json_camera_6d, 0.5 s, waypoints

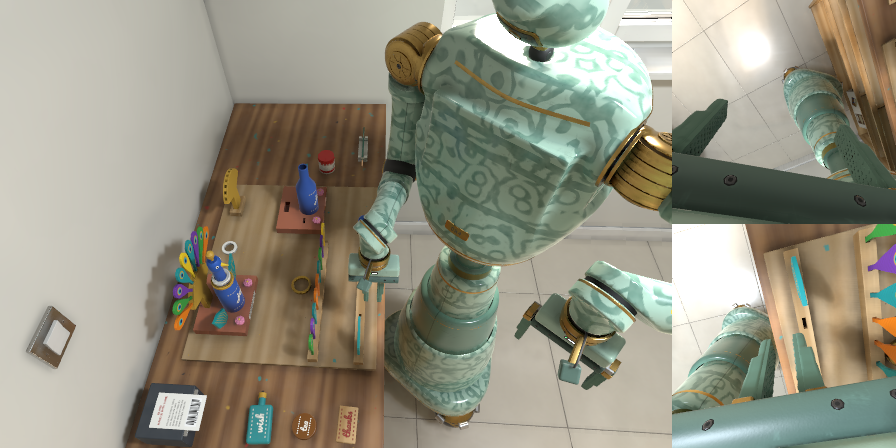R 87 170 1071, 3 74 67, -100 -3 8, 20. L 358 216 740, 5 60 80, -70 -55 45, 110. Base. Camera 1126, -5 -60 -80
{"right": {"position": [0.087, 0.170, 1.071], "rotation": [-0.080, 0.670, -0.738, -0.996, -0.030, 0.080], "gripper": 0.020}, "left": {"position": [0.358, 0.216, 0.740], "rotation": [-0.709, 0.585, -0.393, -0.703, -0.548, 0.453], "gripper": 0.110}, "base": [0.000, 0.000, 0.000]}

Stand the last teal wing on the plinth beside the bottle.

{"right": {"position": [0.056, 0.227, 1.065], "rotation": [-0.081, 0.656, -0.750, -0.996, -0.029, 0.082], "gripper": 0.024}, "left": {"position": [0.358, 0.216, 0.740], "rotation": [-0.709, 0.585, -0.393, -0.703, -0.548, 0.452], "gripper": 0.110}, "base": [0.000, 0.000, 0.000]}
